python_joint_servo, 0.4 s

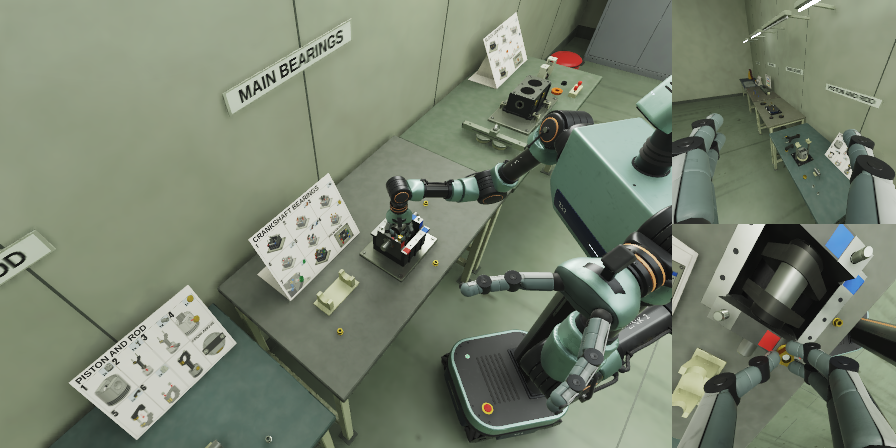R joints 12 19 93 21 -108 -167, 463 -341 176, -7 3 -100, -98 20 7, 6, tips 0 -13 145, 12 10 146, -12 11 147. L joints 77 16 118 1 -115 90, 556 351 878, 95 25 -17, 25 -97 -6, 126, tips 0 75 145, 12 -74 147, -12 -74 147. Torso joints 919. Base. Camera 756 507 1315, -5 -64 -77, -99 16 -7
right.servo_j([0.211, 0.334, 1.618, 0.368, -1.889, -2.912])
right.gripper.move(0.006)
right.move_thumb(0.000, -0.013, 0.145)
right.move_index(0.012, 0.010, 0.146)
right.move_middle(-0.012, 0.011, 0.147)
left.servo_j([1.340, 0.271, 2.065, 0.014, -2.006, 1.579])
left.gripper.move(0.126)
left.move_thumb(0.000, 0.075, 0.145)
left.move_index(0.012, -0.074, 0.147)
left.move_middle(-0.012, -0.074, 0.147)
torso.move(0.919)
base.move(0.000, 0.000, 0.000)

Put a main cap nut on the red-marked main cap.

right.servo_j([0.173, 0.345, 1.669, 0.368, -1.865, -2.840])
right.gripper.move(0.000)
right.move_thumb(0.000, 0.012, 0.132)
right.move_index(0.012, -0.008, 0.137)
right.move_middle(-0.012, -0.010, 0.137)
left.servo_j([1.342, 0.269, 2.069, 0.012, -2.011, 1.577])
